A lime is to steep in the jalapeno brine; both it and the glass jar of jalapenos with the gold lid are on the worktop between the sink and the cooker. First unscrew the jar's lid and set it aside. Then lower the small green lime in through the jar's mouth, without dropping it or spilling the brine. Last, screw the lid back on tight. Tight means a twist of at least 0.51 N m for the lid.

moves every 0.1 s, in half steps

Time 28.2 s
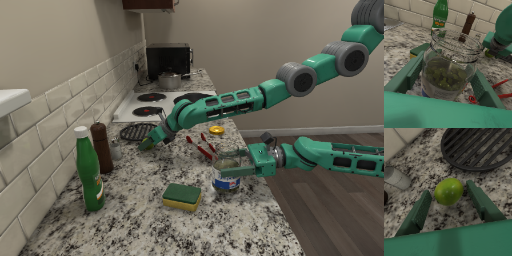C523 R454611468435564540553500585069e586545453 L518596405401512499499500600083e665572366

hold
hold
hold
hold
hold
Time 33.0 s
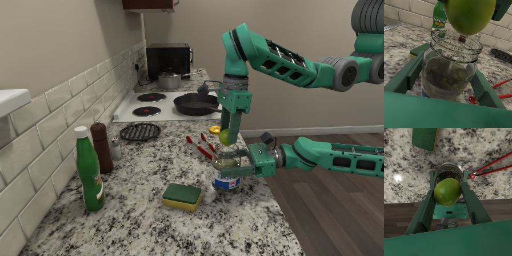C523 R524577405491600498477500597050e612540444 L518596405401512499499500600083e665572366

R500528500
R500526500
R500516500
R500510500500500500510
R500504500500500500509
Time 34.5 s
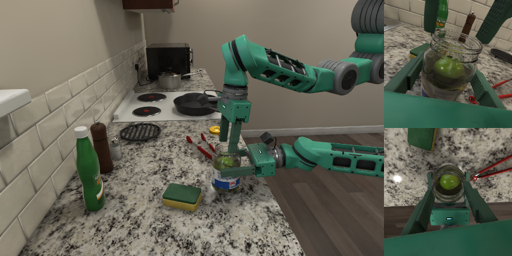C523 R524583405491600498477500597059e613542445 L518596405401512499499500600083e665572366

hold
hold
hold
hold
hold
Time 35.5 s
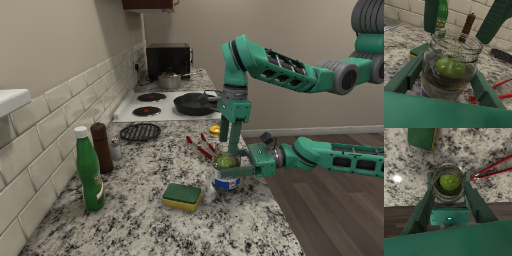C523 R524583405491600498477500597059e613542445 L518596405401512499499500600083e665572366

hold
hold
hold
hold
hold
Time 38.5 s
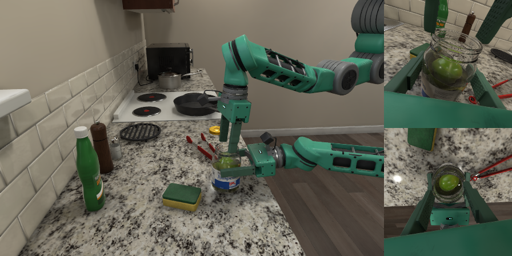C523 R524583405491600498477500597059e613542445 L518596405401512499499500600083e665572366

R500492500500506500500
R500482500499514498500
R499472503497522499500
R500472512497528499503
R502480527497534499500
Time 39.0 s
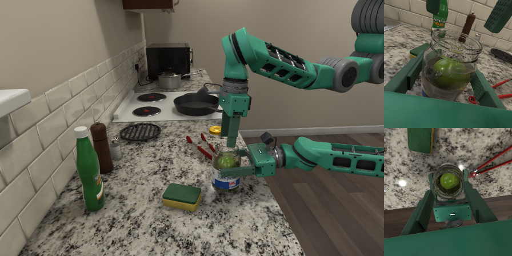C523 R524578406491600498490501600059e613540445 L518596405401512499499500600083e665572366

R502492541499540498506
R501502551499540498500
R500506557498540497508
R502506556496540498500
R501506558499540498500
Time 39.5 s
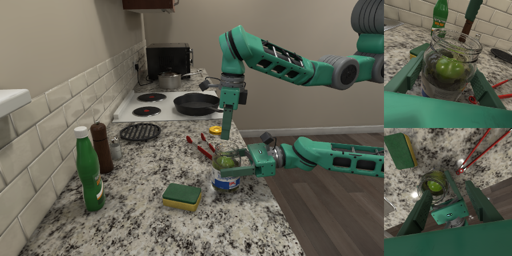C523 R525578418493600498524503597068e616539449 L518596405401512499499500600083e665572366

R502508556499540498500 L500500500
R502508556499540498505e508508516
R502508556499540498500e508510516
R503508557499540498504e508512516
R502506556496540498500e508506516
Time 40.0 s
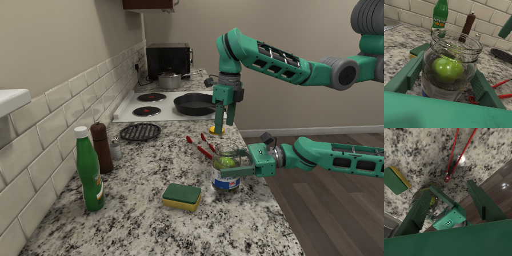C523 R525580432493600500556504582076e618541454 L518596405401512499499500600083e665573366

R502506556496540498500e507504515
R502506556499540498500e504510514 Le500498500
R502506556499540498505e504512514
R503506554499540498500e504506514
R502508556499540498500e504500514
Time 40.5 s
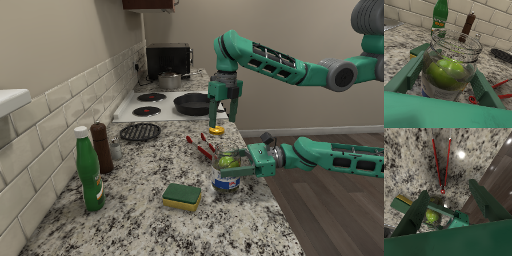C523 R526582446495600499581505558081e620543457 L518596405401512499499500600083e665573366

R501510554499538498500e504498514
R501512554499540498500e504500514
R502514553499540498500
R502516553499540498503
R503520554499540498500
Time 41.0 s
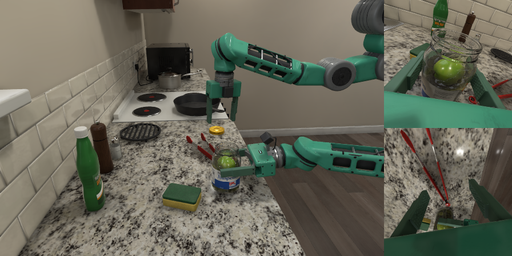C523 R526585459496600499596504527081e621543461 L518596405401512499499500600083e665572366

R502520553499540498500
R502522553500540500500
R502522553500540500500
R501522551500540500500
R501522551499540498500
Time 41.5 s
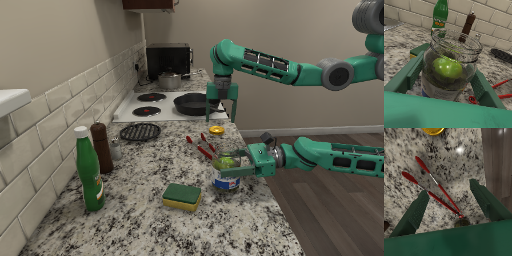C523 R527590472497600500600503492084e621544463 L518596405401512499499500600083e665572366

R501520551499540498500
R502522553499540498500
R501522551502540499500
R502522553502540499500
R501520551500540500500
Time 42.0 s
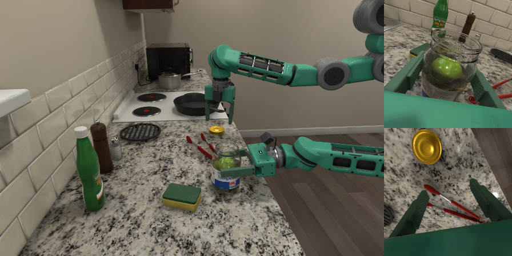C523 R527596485498600500591502458084e620544466 L518596405401512499499500600083e665572366

R502522553499540498500
R501522551499540498500
R501520551500540500500
R502520548500538500500
R502520546500534500500
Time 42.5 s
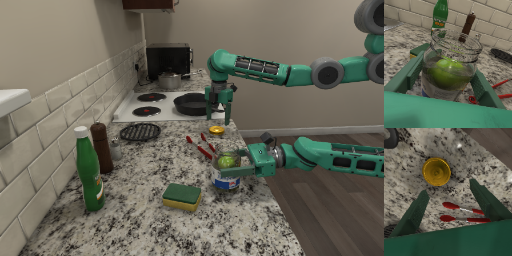C523 R528601498499600500571500430084e618544470 L518596405401512499499500600083e665572366

R500516538500528500500
R502512529502524499500
R501508521502518499500
R500504514500512500500
hold
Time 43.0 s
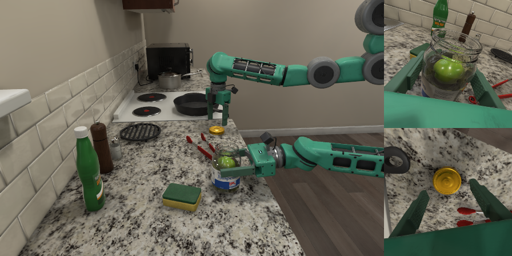C523 R528604505500600500557500418084e617544472 L518596405401512499499500600083e665572366

R499502503
hold
hold
hold
hold
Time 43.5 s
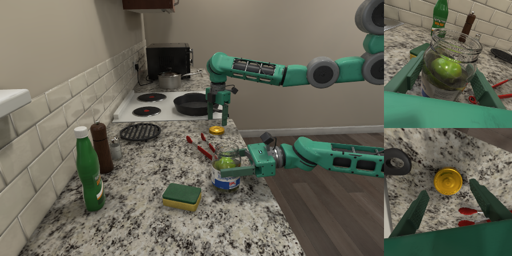C523 R528604505500600500556500417084e617544472 L518596405401512499499500600083e665572366

hold
hold
R500502500
R500516500
R500534500
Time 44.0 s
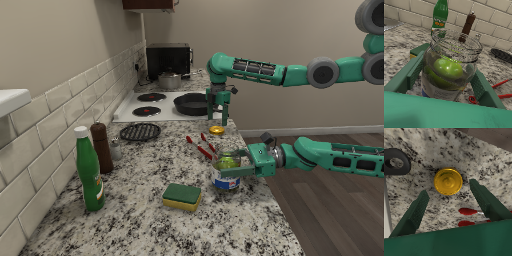C523 R528605505500600500556500417084e617544472 L518596405401512499499500600083e665572366

R501546502
R501546502
R500536500
R500524500
R498510501
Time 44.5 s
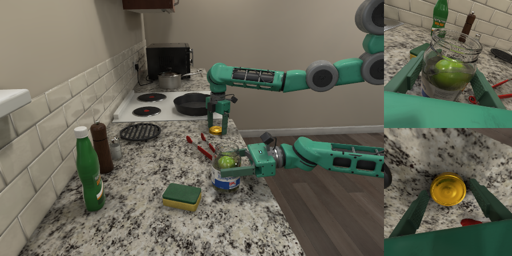C523 R528615505500600500557500418084e617547472 L518596405401512499499500600083e665572366

hold
hold
R500498500500500500470
hold
hold
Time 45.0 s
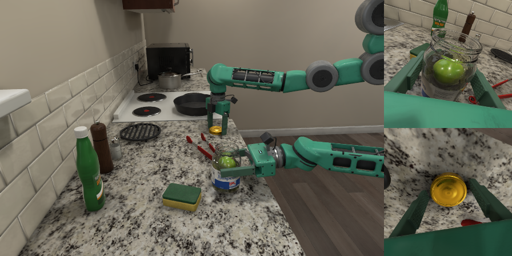C523 R528615505500600500557500418084e617547473 L518596405401512499499500600083e665572366

hold
hold
hold
hold
hold
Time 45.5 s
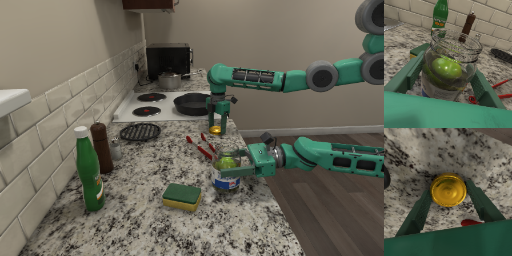C523 R528615505500600500557500418070e617547473 L518596405401512499499500600083e665572366

hold
hold
hold
hold
hold
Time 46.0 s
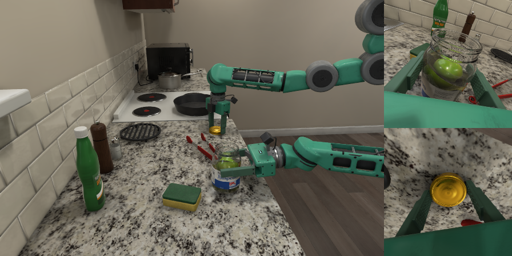C523 R528615505500600500557500418070e617547473 L518596405401512499499500600083e665572366

hold
hold
hold
hold
hold
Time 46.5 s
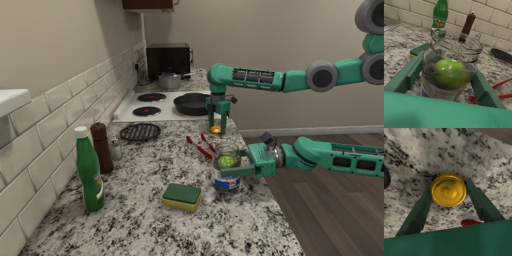C523 R528615505500600500557500418070e617547473 L518596405401512499499500600083e665572366

R500492500500494500500
R500480500500486500500
R498464501500476500500
R500456500500470500500
R498446501500464500500
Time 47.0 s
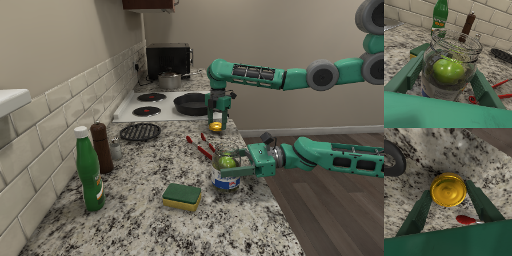C523 R528609505500600500568500426070e617546472 L518596405401512499499500600083e665572366

R501446497500460500500
R497446492500458500500
R500452481499458498500
R499460468499458498500
R498466459500458500500
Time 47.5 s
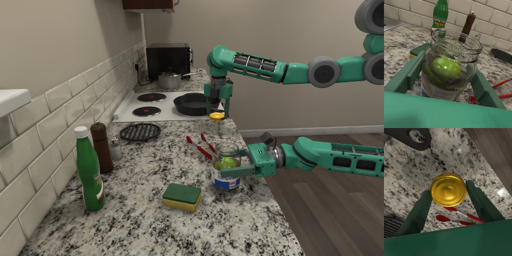C523 R528597502500600500589500455070e617543471 L518596405401512499499500600083e665572366

R497474450500458500500
R498476447500458500500
R497476446500458500500
R498476447500460500500
R498476447499460498500
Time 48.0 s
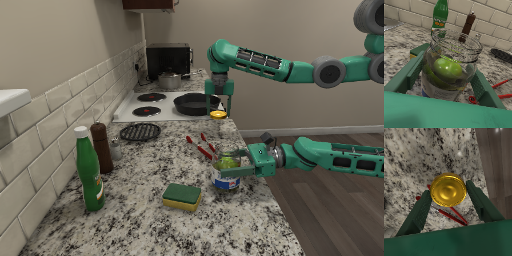C523 R527590489500600500599500489070e618542468 L518596405401512499499500600083e665572366

R498474444499458498500
R498476444500458500500
R498478444500458500500
R498478447500458500500
R496476448500460500500
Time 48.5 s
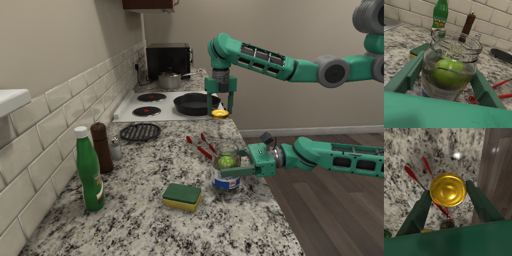C523 R527585477500600500597500522070e619541464 L518596405401512499499500600083e665572366

R498474447500460500500
R498476444499458498500
R498476444499458498500
R498478447499458498500
R497478446498458501500
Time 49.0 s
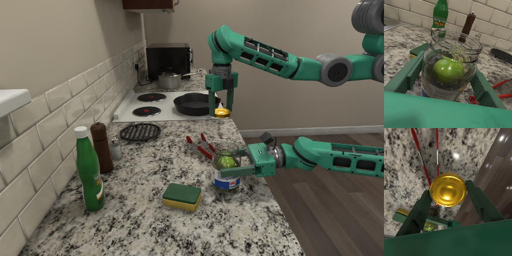C523 R526578462500600500581500558070e618539461 L518596405401512499499500600083e665572366

R497480446500460500500
R497484443500460500500
R497490443500458500500
R499496442498458501500
R499498442498460501500e490508485
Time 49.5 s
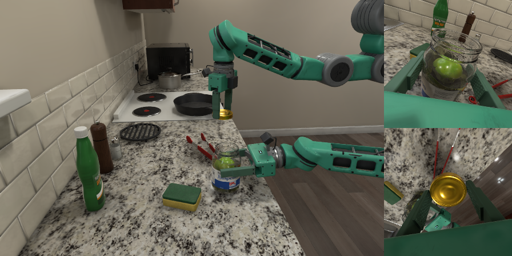C523 R526575447500600500555500584070e616539457 L518596405401512499499500600083e665572366

R499496442500460500500e489506483
R499498442500458500500e487506482 Le500502500
R498498440500458500500
R498498440500458500500
R496496441500460500500
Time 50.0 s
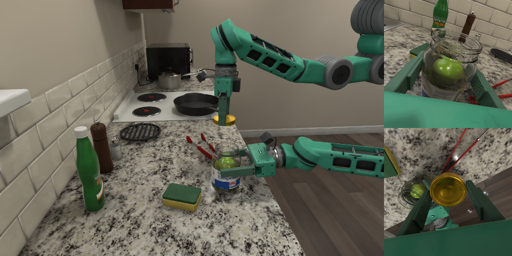C523 R525574433500600500522500598070e613540453 L518596405401512499499500600083e665573366

R498498440500458500500
R498498440498458501500
R499498442498458501500
R497496443500460500500
R498496440500458500500
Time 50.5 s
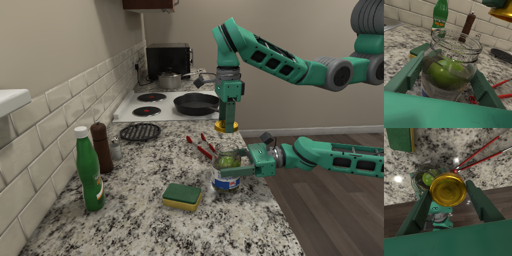C523 R525574418500600500486500599070e610540448 L518596405401512499499500600083e665573366

R497498443500460500500
R499500449500462500500
R498500459500470500500
R498504471500474500500
R500510481498478501500
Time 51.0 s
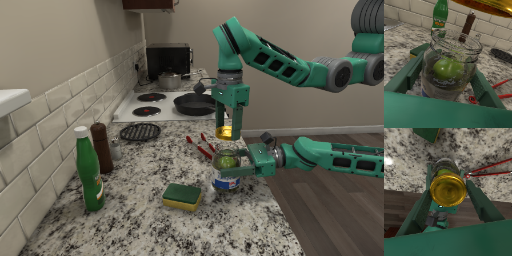C523 R524574407500600500459500591070e607540442 L518596405401512499499500600083e665573366

R501516490498482501500
R500520496500484500500
R499522498500484500500
R499518498500486500500
R500516500500490500500
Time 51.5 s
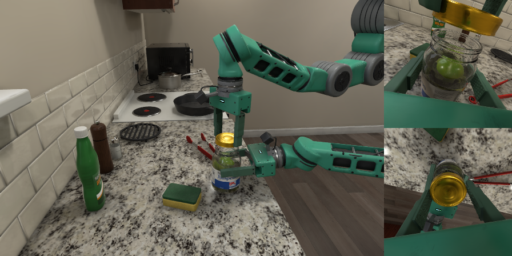C523 R524578405500600500444500583070e607543442 L518596405401512499499500600083e665573366

R500508500500494500500
hold
hold
hold
hold
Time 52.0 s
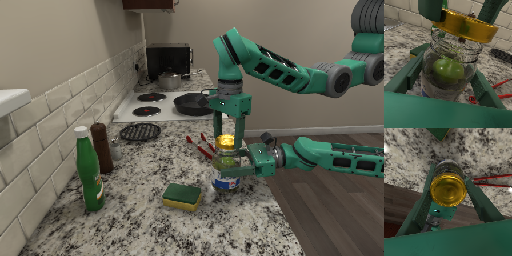C523 R524579405500600500442500581070e607544442 L518596405401512499499500600083e665573366

hold
hold
hold
R500506500
R499510498
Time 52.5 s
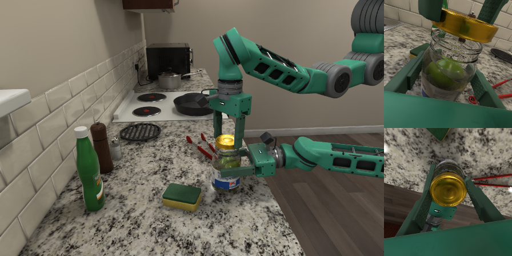C523 R524580405500600500442500581070e607544442 L518596405401512499499500600083e665573366

R499514498
R499510498
R500510500
hold
hold
